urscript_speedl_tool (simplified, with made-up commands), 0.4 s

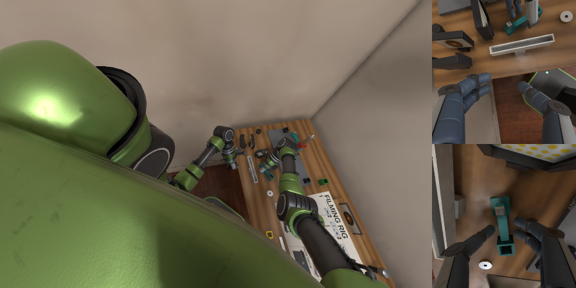R 305 936 273, 5 99 -9, 87 0 50, 31, tips 0 -24 146, 12 25 147, -12 24 146. L 119 850 310, 40 91 11, -7 15 -99, 46, tips 0 32 145, 12 -30 146, -12 -30 146. Base. Camera 961, 0 90 43, 100 0 0

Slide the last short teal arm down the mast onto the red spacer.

right: speedl(in_tool([-0.001, -0.002, 0.008, 0.00, 0.00, 0.00]), a=5)
right: rq_move(224)
right: set_thumb([0.000, 0.018, 0.000])
right: set_index([0.000, -0.021, -0.001])
right: set_middle([0.000, -0.014, 0.000])
left: speedl(in_tool([0.000, 0.001, -0.001, 0.00, 0.00, 0.00]), a=5)
left: rq_move(163)
left: set_thumb([0.000, 0.000, 0.000])
left: set_index([0.000, 0.000, 0.000])
left: set_middle([0.000, 0.000, 0.000])
set_base([0.000, 0.000, 0.000])
